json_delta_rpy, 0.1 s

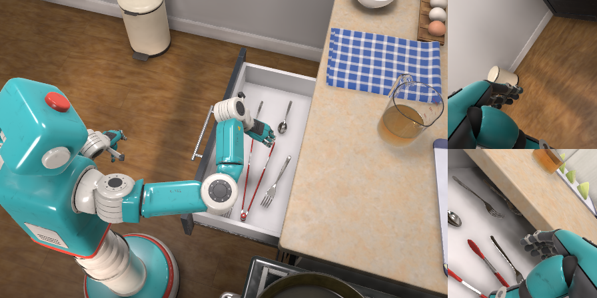R 365 -400 913, 19 5 -98, 4 -100 -4, 57, tips 10 -3 82, 13 64 82, 3 64 83, -8 65 80, -18 64 70. L 254 -16 827, -5 0 -100, -100 0 5, 63, tips 10 8 81, 14 -69 82, 3 -70 83, -8 -70 80, -19 -69 68. Camera -179 -458 1843, 45 13 -88, 28 -96 0

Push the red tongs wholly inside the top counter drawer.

{"done": true}
